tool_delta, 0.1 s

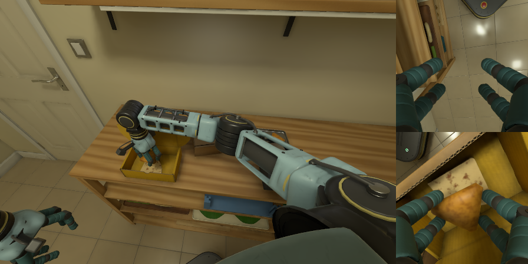R -197 524 359, 1 100 0, -76 0 65, 44, tips 19 -29 131, 19 31 131, -19 29 131, -19 -30 131. L -353 468 77, 15 99 8, -28 12 -95, 44, tips 18 30 131, 19 -30 131, -19 -30 131, -19 30 131. Base. Head -28 46. Camera 1473, 0 73 69, 100 0 0

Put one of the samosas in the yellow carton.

R501503532500500500485t500501500i500497499m500497499r500504499 L500500500500500500499t500500500i500500500m500500500r500500500
